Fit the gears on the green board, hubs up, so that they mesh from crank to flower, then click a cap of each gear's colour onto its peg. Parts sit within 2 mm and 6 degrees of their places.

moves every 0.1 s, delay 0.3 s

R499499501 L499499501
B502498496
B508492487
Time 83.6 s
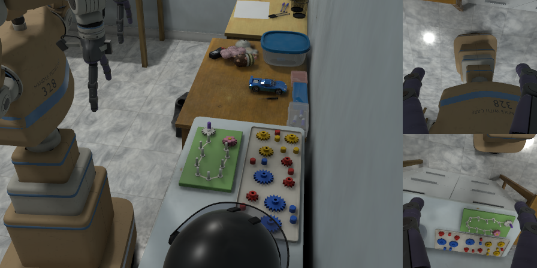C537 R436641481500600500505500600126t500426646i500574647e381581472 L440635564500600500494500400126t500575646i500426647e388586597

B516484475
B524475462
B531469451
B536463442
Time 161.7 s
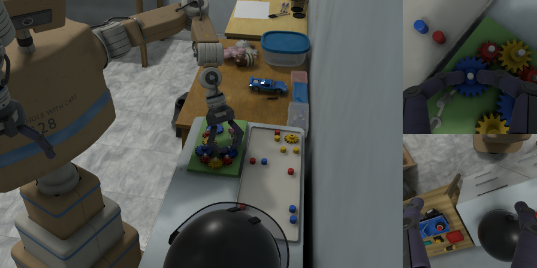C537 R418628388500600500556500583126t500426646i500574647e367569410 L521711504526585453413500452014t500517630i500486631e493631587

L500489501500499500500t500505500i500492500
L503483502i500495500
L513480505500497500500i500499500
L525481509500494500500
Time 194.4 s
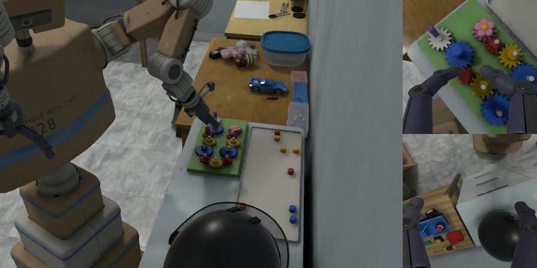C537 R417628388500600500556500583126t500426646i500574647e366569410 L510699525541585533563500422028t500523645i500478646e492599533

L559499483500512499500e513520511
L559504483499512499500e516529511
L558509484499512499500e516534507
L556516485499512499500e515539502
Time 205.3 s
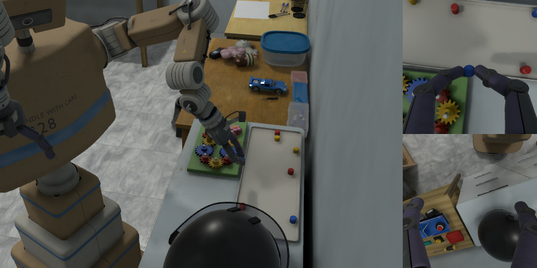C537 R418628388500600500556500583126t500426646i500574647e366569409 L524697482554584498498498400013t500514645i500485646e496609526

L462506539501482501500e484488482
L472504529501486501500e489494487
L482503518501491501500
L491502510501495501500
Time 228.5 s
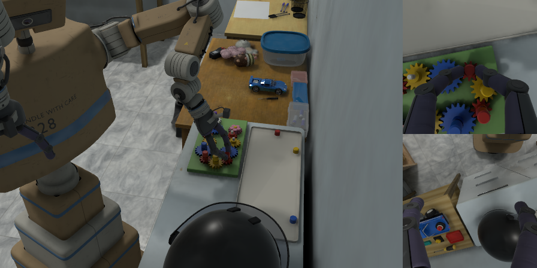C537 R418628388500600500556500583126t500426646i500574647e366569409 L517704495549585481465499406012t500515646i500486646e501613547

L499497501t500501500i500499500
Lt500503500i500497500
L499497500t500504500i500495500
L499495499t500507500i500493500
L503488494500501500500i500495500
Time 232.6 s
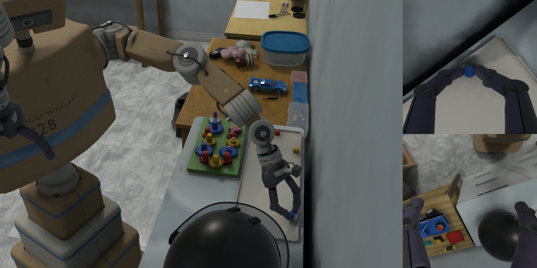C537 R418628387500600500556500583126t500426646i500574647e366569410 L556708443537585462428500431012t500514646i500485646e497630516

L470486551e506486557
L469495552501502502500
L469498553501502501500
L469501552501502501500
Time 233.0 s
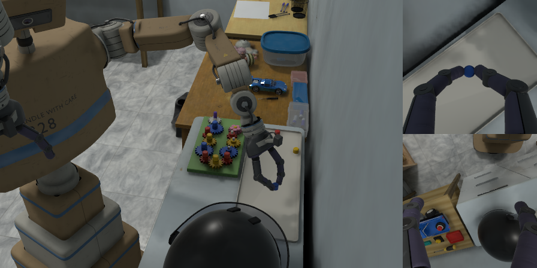C537 R417628388500600500556500583126t500426646i500574647e366569409 L545698462537584460426500433012t500514646i500485646e503620542

L469503552501502501500
L469505552
L471507549501501502500
L474507543501502502500
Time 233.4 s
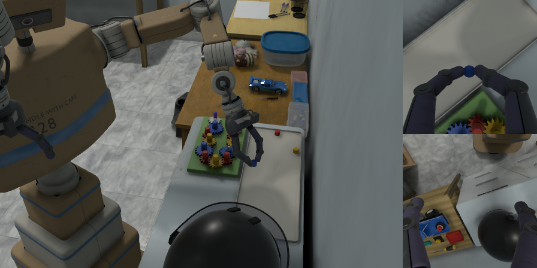C537 R418628388500600500556500583126t500426646i500574647e366569409 L532697483536584459424501434012t500514646i500485646e501621566

L480505532
L487503520
L493502510t500492497i500511496
Lt500496498i500507498
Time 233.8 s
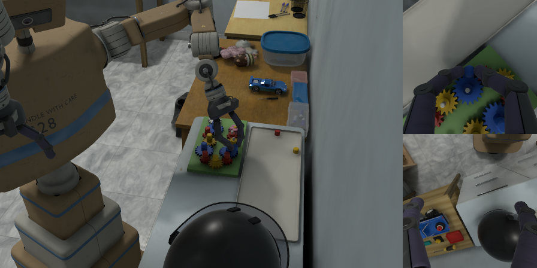C537 R418628388500600500556500583126t500426646i500574647e366569409 L521699502534584459423500436012t500514646i500485646e494626585

Lt500497499i500505499
hold
Li500506498
hold
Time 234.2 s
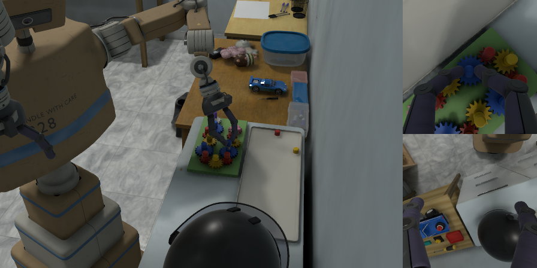C537 R418628388500600500556500583126t500426646i500574647e366569409 L519700506534585459423500436013t500514646i500485646e492627587

L499498499
hold
hold
L498498500
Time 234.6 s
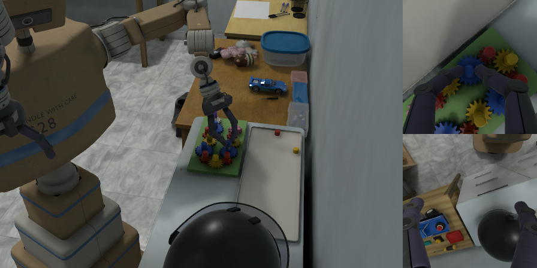C537 R418628388500600500556500583126t500426646i500574647e366569409 L519700506534585459423500436014t500515646i500484646e492627587

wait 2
L499499499
L499500498
L499502498
L499503499
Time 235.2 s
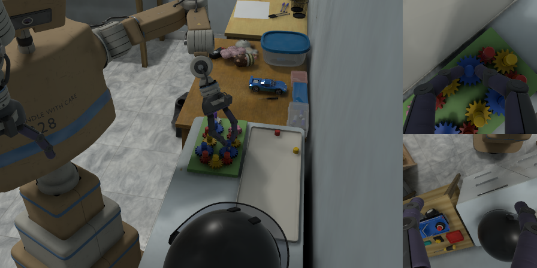C537 R418628388500600500556500583126t500426646i500574647e366569409 L519700506534585459423500436014t500515646i500484646e493627587

L499504500
L498504500
L498505500
L498504500
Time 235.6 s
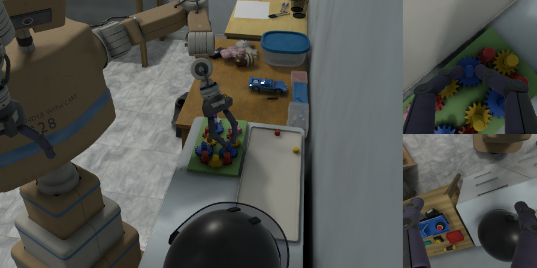C537 R418628388500600500556500583126t500426646i500574647e366569409 L519702505534585459423500436014t500515646i500484646e493628586

L498502500e501499498
Lt500495498i500507497e501496497
Lt500494498i500509497
Lt500493497i500510496
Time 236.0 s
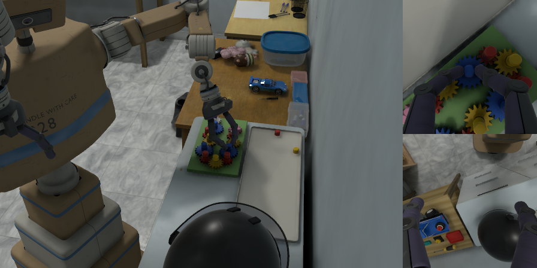C537 R418628388500600500556500583126t500426646i500574647e366569409 L519704505534585459423500436014t500515646i500484646e493628586

Lt500495498i500508497
L498499500t500498499i500503499
L499497500t500501500i500499500
Lt500504500i500497500
L499497499t500505500i500495500
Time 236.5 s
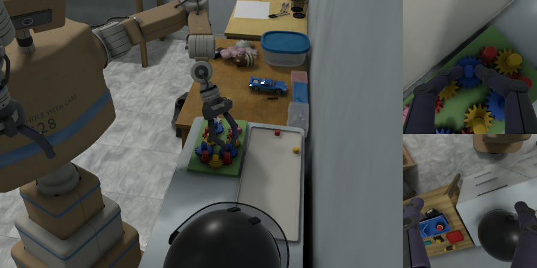C537 R418628388500600500557500583126t500426646i500574647e367569410 L519704505534585459423500436013t500514646i500484646e493627586

L498496499t500507500i500494500
L500494500i500496500
L506488501500498499500
L514483501500495499500
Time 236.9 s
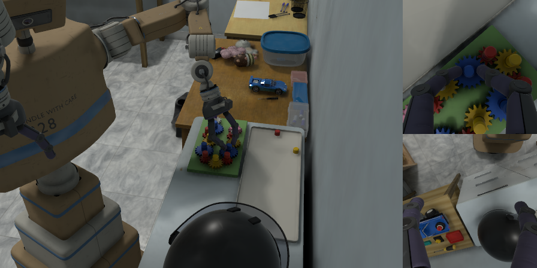C537 R418628388500600500556500583126t500426646i500574647e367569410 L519703505534585459423500436024t500520646i500479646e493627586

L528481501500491500500
L542482502500487500500
L551488503500484500500
L557495504500482500500
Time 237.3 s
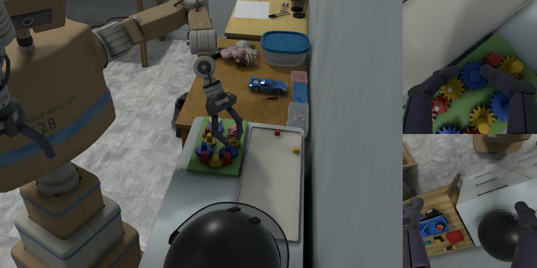C537 R418628388500600500556500583126t500426646i500574647e367569410 L526698506537585461428500431029t500523646i500478646e494625585

L558504504501482499500
L557512504501482499500
L554521504500483499500
L549527504500484499500
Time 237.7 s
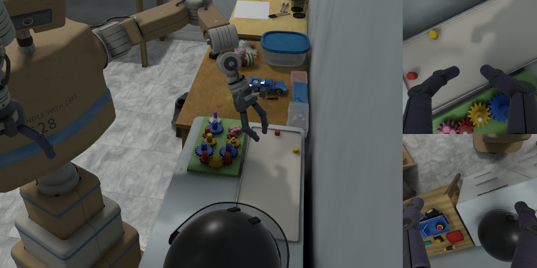C537 R418628388500600500556500583126t500426646i500574647e366569409 L550696508544585471446499416029t500523646i500478646e498623576

L535523503500488498500
L522515502500493498500
L509506501
L501501500500499499500
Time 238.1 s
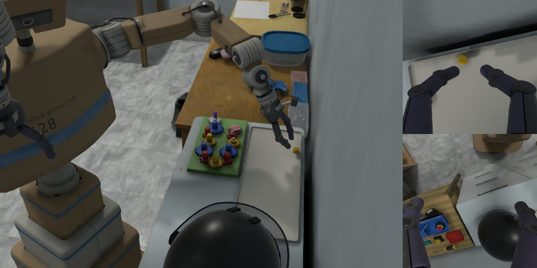C537 R418628388500600500556500583126t500426646i500574647e366569410 L570706509549585482466499406029t500523646i500477646e503628562

L499499500
hold
hold
L498504501t500496500i500504500
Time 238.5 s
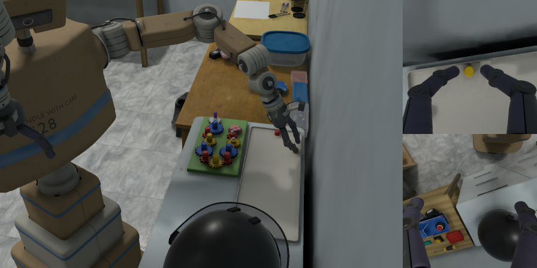C537 R418628388500600500556500583126t500426646i500574647e366569410 L573708510550585483468500405029t500523646i500477646e503629560

L497509501e501503495
L497509501t500496500
L498504500500499499500t500496500i500504500
Lt500496500
Lt500496500i500503500
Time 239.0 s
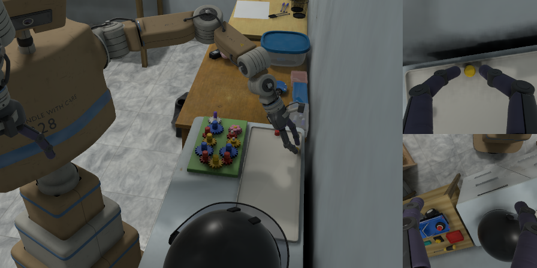C537 R418628388500600500556500583126t500426646i500574647e366569410 L573711510550585483468500405022t500520646i500481646e503630560

Lt500496500i500504500
Lt500499500i500501500
Lt500496498i500507497
L497497501t500493496i500512495
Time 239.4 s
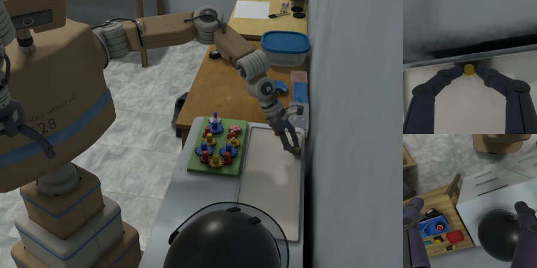C537 R418628388500600500556500583126t500426646i500574647e366569410 L573712510551585483469500405016t500515646i500483646e504630560

L492492501501502500500t500491496i500514495
L484486502501504500500
L471479504500506500500
L459473506500509500500
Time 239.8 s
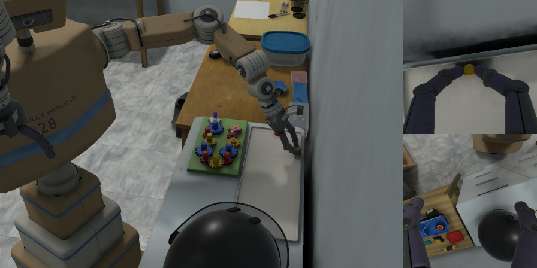C537 R418628388500600500556500583126t500426646i500574647e366569410 L572712510551585483469500405013t500514645i500485646e503629561

L450474507500511500500
L445479508500512501500
L445487508500512501500
L445494508500512501500
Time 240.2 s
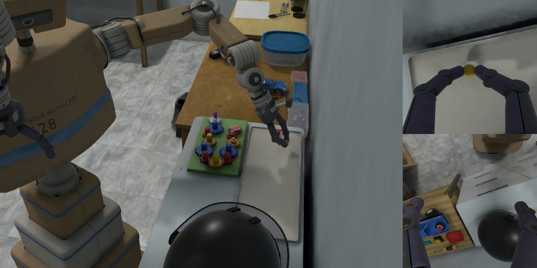C537 R418628388500600500556500583126t500426646i500574647e366569410 L559703512549584479459501409013t500514645i500485646e499625574

L448500507500512501500
L453503506500511501500
L465503505500508501500
L476502503501505501500
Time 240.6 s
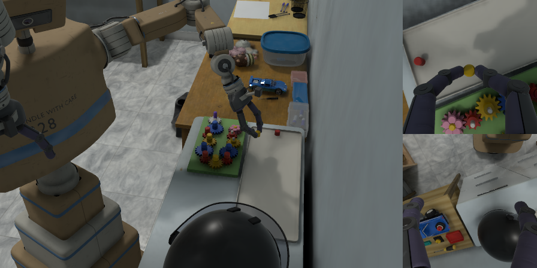C537 R418628388500600500557500583126t500426646i500574647e367569410 L536699515545584470444501417013t500514645i500485646e492627588

L489501501
hold
L498499500
L498498500
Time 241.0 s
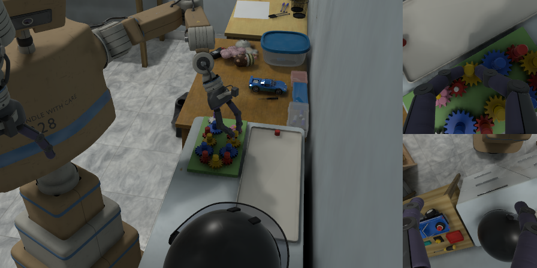C537 R418628388500600500557500583126t500426646i500574647e367569410 L524700517541585466436501423013t500514645i500485646e489630592

hold
L499499499
L499501499
L499503500
L498504500
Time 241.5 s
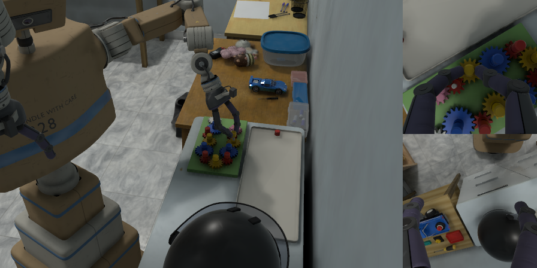C537 R418628388500600500556500583126t500426646i500574647e367569410 L523701517541585466436501423013t500514645i500485646e489630592

L498504500
L498504500
L499505500
hold
